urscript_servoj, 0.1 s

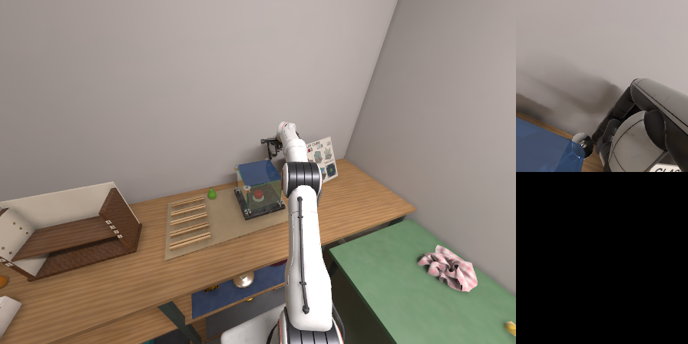R joints 23 50 50 4 44 -34, 878 -285 221, 12 -1 -99, 98 -17 12, 0, tips 30 62 114, 25 66 176, 9 62 105, -14 57 94, -31 55 85. Torso joints 588. Base. Camera 25 124 791, 76 -28 -59, -35 -94 0
servoj([0.4063, 0.8747, 0.8643, 0.0739, 0.7750, -0.5854])
rq_move(255)
set_thumb([0.030, 0.062, 0.114])
set_index([0.025, 0.066, 0.176])
set_middle([0.009, 0.062, 0.105])
set_ring([-0.014, 0.057, 0.094])
set_little([-0.031, 0.055, 0.085])
set_torso([0.588])
set_base([0.000, 0.000, 0.0000])

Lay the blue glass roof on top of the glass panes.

servoj([0.4037, 0.8541, 0.8996, 0.0819, 0.7565, -0.5834])
set_index([0.025, 0.068, 0.177])
set_base([0.000, 0.000, 0.0002])
